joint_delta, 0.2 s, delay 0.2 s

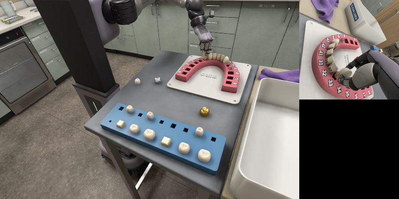R joints 92 -6 -86 129 83 -49 15, 159 -499 78, 1 -1 -100, -70 -71 0, 9, tips 13 24 105, 13 53 105, 6 38 53, -8 36 46. Torso joints 775. Base. Camera -553 -708 477, 58 46 -67, 52 -84 -13

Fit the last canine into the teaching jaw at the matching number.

R480502528498535512499491t501511497i502489496m500500501r500500500
